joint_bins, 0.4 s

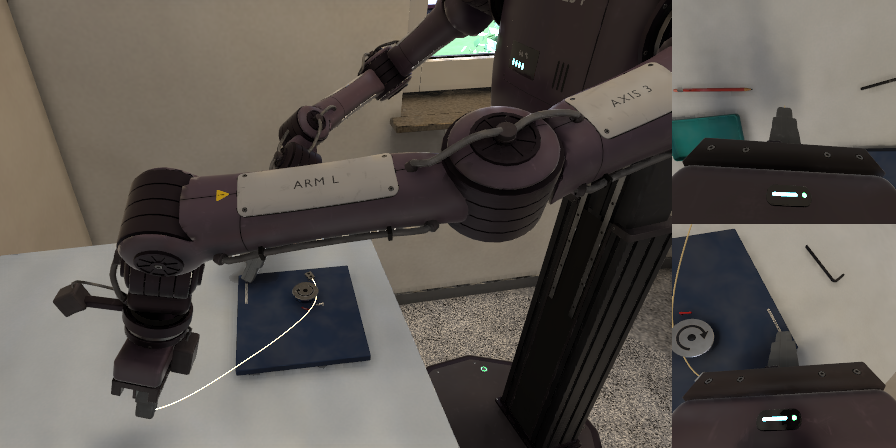R joints 24 43 -46 99 -35 -35 -148, 547 -122 831, 54 32 -78, 78 -54 32, 0. L joints 74 7 -70 27 -66 -28 -101, 710 139 881, 28 2 -96, -32 -94 -12, 0. Torso joints 763. Camera 606 546 1387, -26 -78 -57, -95 31 0

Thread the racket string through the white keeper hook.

128 128 128 128 128 128 128 0 117 94 209 53 195 86 21 1 128
